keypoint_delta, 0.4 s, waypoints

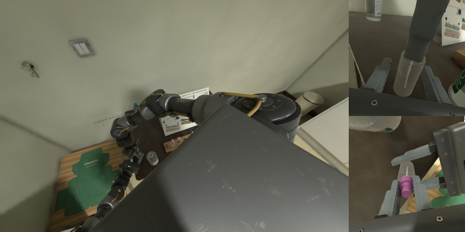R -256 774 255, 0 100 0, -43 0 -90, 21. L -255 826 261, 29 22 93, 96 0 -29, 53. Base. Head -44 54. Camera 864, 0 81 58, 100 0 0

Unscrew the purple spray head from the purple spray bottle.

R500501500497499493504499509 L500500500471500509530500491 B500500500 E501500
